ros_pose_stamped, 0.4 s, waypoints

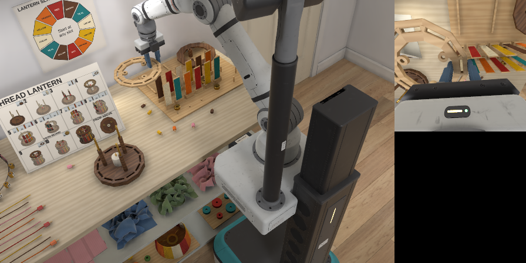R 661 135 214, 1 0 -100, 6 -100 0, 33. Base. Camera -518 619 1092, 61 -33 -72, -56 -83 -9
pose: {position: {x: 0.6608, y: 0.1352, z: 0.2140}, orientation: {x: 1.000, y: 0.031, z: 0.004, w: 0.002}}
gripper: {position: 0.0330}
base: {forward: 0.0000, left: 0.0000, turn_left: 0.000}

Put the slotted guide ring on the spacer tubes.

pose: {position: {x: 0.5593, y: 0.2468, z: 0.2159}, orientation: {x: 0.999, y: 0.041, z: 0.000, w: 0.000}}
gripper: {position: 0.0004}
